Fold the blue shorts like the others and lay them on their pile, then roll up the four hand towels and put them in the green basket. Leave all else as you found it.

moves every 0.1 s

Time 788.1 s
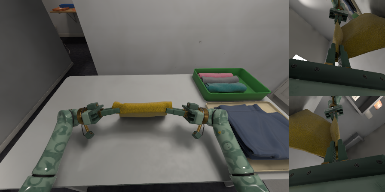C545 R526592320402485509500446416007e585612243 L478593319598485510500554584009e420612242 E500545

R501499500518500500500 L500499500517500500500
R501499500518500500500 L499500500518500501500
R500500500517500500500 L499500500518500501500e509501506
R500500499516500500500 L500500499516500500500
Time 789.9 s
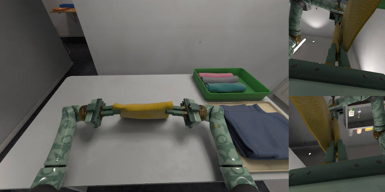C545 R526592320401483498500514401007e578612248 L478593319598483498500485599009e427612249 E500545

R500501499518500500500e492499506 L500501499518500500500
R501501499518499500500 L500501499518500500500
R501501499518500500500 L499501499518500500500
R500501499518500500500 L499501499517500500500e507499506
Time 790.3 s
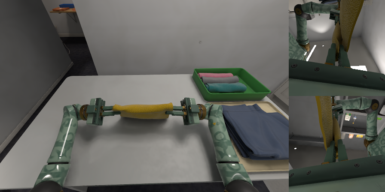C545 R526593319401484493500540408007e575612251 L479594319598483493500460592009e429612251 E500545

R500501499517500500500 L500501499517500501500
R501502499517499500500 L500502499518500501500
R501503498518499500500 L499503499518501501500
R500503498518500499500 L499503498518501501500
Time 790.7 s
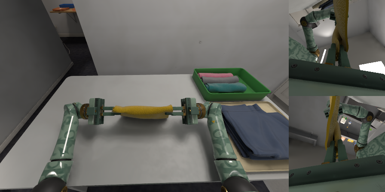C545 R526594319402487489501562422007e574611253 L478595319598486489500438578009e432611253 E500545

R500504498517500499500 L500504498518500501500
R501504498517499499500 L500504498518500501500
R501504498518499499500e494500504 L500505498517501501500
R500505498518500499500 L499505498517501501500
